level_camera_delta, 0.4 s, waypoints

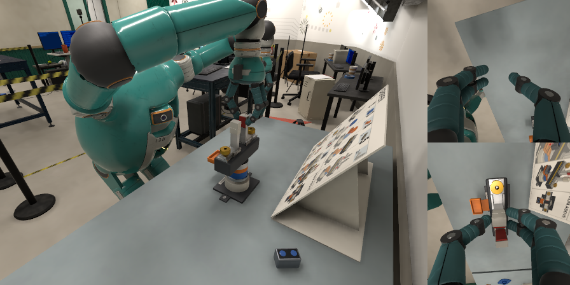R 75 216 508, 0 100 -3, 80 -2 -60, 22, tips 0 -20 145, 12 20 147, -12 19 146. L 196 270 905, 0 100 -1, 60 -1 -80, 32, tips 0 25 146, 12 -24 146, -12 -25 146. Base. Camera 433, -1 50 87, 100 2 0

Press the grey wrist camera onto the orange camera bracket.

R500488500500500500504t500498500i500502500m500502500 L500500500500500500501t500500500i500500500m500499500 B500500500
